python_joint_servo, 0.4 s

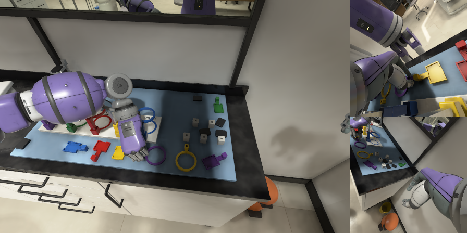R joints 49 110 -45 121 116 -42 -25, 345 -372 204, 0 0 -100, 84 54 0, 17, tips 15 24 124, 15 69 125, 7 44 74, -10 40 66. L joints 75 47 -81 97 108 -88 -121, 341 146 28, 6 -20 -98, 96 28 0, 3, tips 15 -33 124, 16 -58 125, 6 -44 70, -10 -40 62. Torso joints 519. Base. Head 6 49. Camera 105 8 497, 65 7 -75, 10 -99 0
right.servo_j([0.852, 1.917, -0.780, 2.104, 2.020, -0.726, -0.429])
right.gripper.move(0.017)
right.move_thumb(0.015, 0.024, 0.124)
right.move_index(0.015, 0.069, 0.125)
right.move_middle(0.007, 0.044, 0.074)
right.move_ring(-0.010, 0.040, 0.066)
left.servo_j([1.308, 0.818, -1.413, 1.700, 1.888, -1.537, -2.104])
left.gripper.move(0.003)
left.move_thumb(0.015, -0.033, 0.124)
left.move_index(0.016, -0.058, 0.125)
left.move_middle(0.006, -0.044, 0.070)
left.move_ring(-0.010, -0.040, 0.062)
torso.move(0.519)
base.move(0.000, 0.000, 0.000)
head.move(0.104, 0.853)

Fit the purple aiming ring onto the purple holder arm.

right.servo_j([0.852, 1.919, -0.780, 2.108, 2.019, -0.724, -0.427])
left.servo_j([1.358, 0.943, -1.339, 1.828, 1.972, -1.569, -1.989])
left.gripper.move(0.000)
left.move_thumb(0.017, -0.049, 0.118)
left.move_index(0.019, -0.041, 0.119)
left.move_middle(0.006, -0.044, 0.066)
left.move_ring(-0.010, -0.041, 0.057)
head.move(0.102, 0.850)
